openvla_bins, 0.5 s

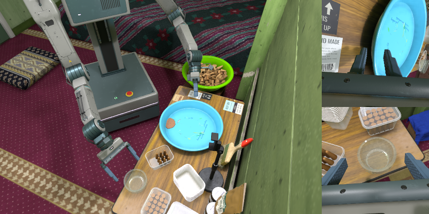R -143 254 882, 61 78 14, -66 59 -47, 110. L 197 -71 1186, 5 100 8, -20 9 -98, 32. Camera 927, -5 -65 -76

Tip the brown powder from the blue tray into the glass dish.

128 128 128 128 128 128 255 126 140 128 128 127 127 64
